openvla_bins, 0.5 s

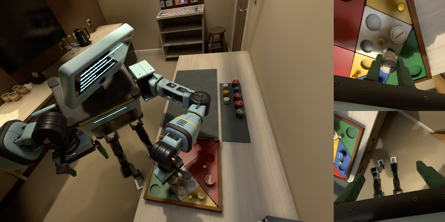R -278 191 583, 17 69 70, -86 45 -23, 110. L 25 288 691, 17 68 71, -73 57 -37, 31. Base. Camera 767, -17 -69 -70

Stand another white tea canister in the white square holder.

128 128 128 128 128 128 255 129 132 132 128 128 128 52 128 128 128
